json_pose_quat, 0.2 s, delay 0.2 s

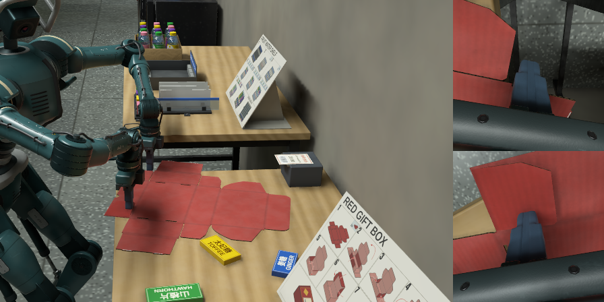R 381 -65 801, 0 -1 -100, -3 100 -1, 0. L 369 228 787, 0 0 -100, -3 100 0, 0. Base. Camera 842 -1582 1682, -11 91 -41, 99 13 4
{"right": {"position": [0.381, -0.065, 0.801], "rotation": [0.001, 0.013, -1.000, 0.003], "gripper": 0.000}, "left": {"position": [0.369, 0.228, 0.787], "rotation": [0.001, -0.016, 1.000, -0.002], "gripper": 0.000}, "base": [0.000, 0.000, 0.000]}

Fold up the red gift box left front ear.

{"right": {"position": [0.381, -0.065, 0.794], "rotation": [0.002, 0.013, -1.000, 0.004]}, "left": {"position": [0.368, 0.218, 0.791], "rotation": [0.001, -0.012, 1.000, -0.002]}}
